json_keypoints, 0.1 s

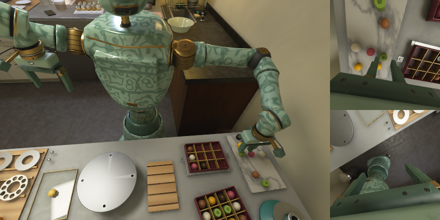R 343 -200 284, 0 1 -100, 0 -100 -1, 110. L 344 562 65, 0 -1 -100, 26 -97 1, 33. Base. Camera 707 243 659, -66 -7 -75, -16 99 4
{"right": {"points": [343.3, -200.9, 404.1, 342.9, -135.2, 284.5, 343.1, -265.2, 283.7]}, "left": {"points": [344.0, 563.2, 184.5, 350.9, 536.9, 64.7, 337.2, 587.8, 64.3]}, "base": [0.0, 0.0, 0.000]}

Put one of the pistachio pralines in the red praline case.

{"right": {"points": [343.4, -201.1, 404.3, 343.0, -135.4, 284.7, 343.2, -265.4, 283.9]}, "left": {"points": [342.0, 567.4, 177.0, 348.8, 541.6, 57.1, 335.2, 592.6, 57.0]}, "base": [0.0, 0.1, 0.000]}
